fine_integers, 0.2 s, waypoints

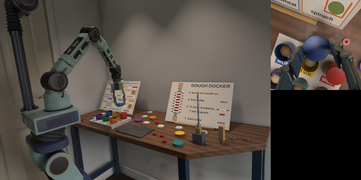R 574 188 129, 16 15 -98, 71 -71 1, 56. Base. Camera -298 -1020 472, 65 74 -17, 74 -66 -8
57394,18839,12866,-28156,-11721,-3125,5605,0,0,0

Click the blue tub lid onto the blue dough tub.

53731,22532,12764,-27836,-12290,-2943,4787,-2,-3,-1
